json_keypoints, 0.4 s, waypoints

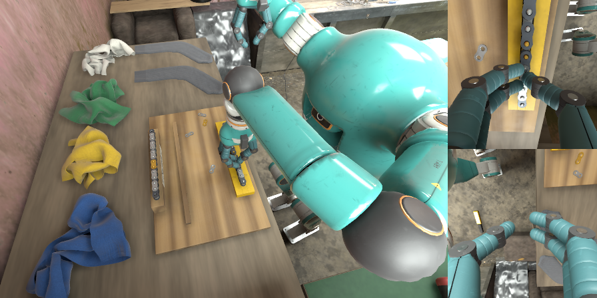R 289 -232 229, 0 0 -100, 99 -17 0, 18, tips 0 -18 145, 12 17 146, -12 17 147. L 438 31 61, -1 -1 -100, -99 14 1, 0, tips 0 8 145, 12 -6 146, -12 -6 146. Base. Camera 601 334 550, -23 -57 -79, -93 38 1
{"right": {"points": [289.2, -231.7, 348.7, 270.5, -228.4, 228.7, 307.7, -234.8, 228.7], "thumb": [0.0, -17.9, 145.1], "index": [11.5, 16.8, 146.5], "middle": [-11.5, 17.1, 146.6]}, "left": {"points": [438.4, 31.6, 181.0, 427.7, 32.1, 61.1, 447.5, 29.2, 61.0], "thumb": [0.0, 8.1, 145.1], "index": [11.5, -6.0, 146.1], "middle": [-11.5, -5.6, 146.3]}, "base": [0.0, 0.0, 0.000]}

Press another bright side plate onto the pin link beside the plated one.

{"right": {"points": [288.1, -232.0, 348.7, 270.2, -228.5, 228.6, 307.4, -234.9, 228.8], "thumb": [0.0, -18.4, 145.1], "index": [11.5, 16.9, 146.4], "middle": [-11.5, 17.2, 146.6]}, "left": {"points": [438.4, 31.6, 173.4, 427.8, 33.2, 53.5, 448.1, 30.2, 53.4], "thumb": [0.0, 3.3, 142.8], "index": [11.5, -3.4, 145.0], "middle": [-11.5, -1.6, 144.4]}, "base": [-0.3, 0.0, 0.000]}
